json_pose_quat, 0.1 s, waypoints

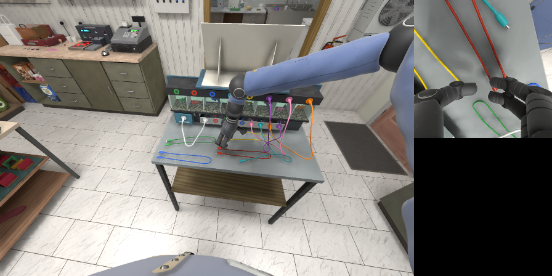R 725 -22 46, 6 8 -99, -87 50 -1, 21, tips 0 -22 159, 15 21 160, -15 21 160. Base. Camera 137 6 707, 68 9 -73, 13 -99 0
{"arm": {"position": [0.725, -0.022, 0.046], "rotation": [0.046, -0.501, 0.864, 0.019], "gripper": 0.021, "thumb": [0.000, -0.022, 0.159], "index": [0.015, 0.021, 0.160], "middle": [-0.015, 0.021, 0.160]}, "base": [0.000, 0.000, 0.000]}

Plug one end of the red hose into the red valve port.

{"arm": {"position": [0.721, -0.019, 0.046], "rotation": [0.045, -0.562, 0.826, 0.025], "gripper": 0.020}, "base": [0.000, 0.000, -0.001]}
